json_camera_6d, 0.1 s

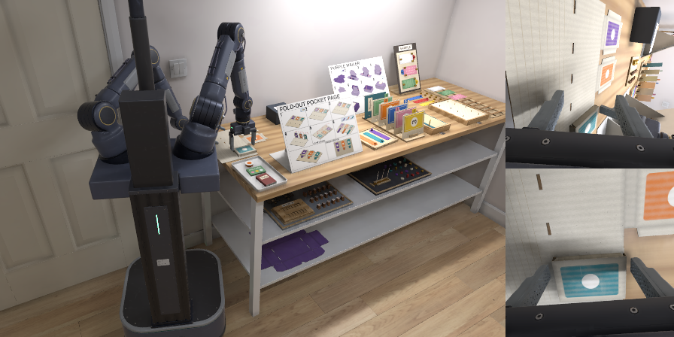R -49 -113 1891, -2 85 53, 87 -24 42, 104. L -164 -162 1912, 75 22 62, 46 -85 -26, 65. Base. Camera 945, 2 -84 -53
{"right": {"position": [-0.049, -0.113, 1.891], "rotation": [-0.484, -0.474, 0.735, 0.875, -0.244, 0.418], "gripper": 0.104}, "left": {"position": [-0.164, -0.162, 1.912], "rotation": [-0.473, -0.477, 0.741, 0.455, -0.852, -0.257], "gripper": 0.065}, "base": [0.000, 0.000, 0.000]}

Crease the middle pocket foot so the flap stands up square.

{"right": {"position": [-0.049, -0.124, 1.883], "rotation": [-0.484, -0.474, 0.736, 0.875, -0.244, 0.418], "gripper": 0.104}, "left": {"position": [-0.164, -0.161, 1.912], "rotation": [-0.473, -0.477, 0.741, 0.455, -0.852, -0.258], "gripper": 0.065}, "base": [0.000, 0.000, 0.000]}
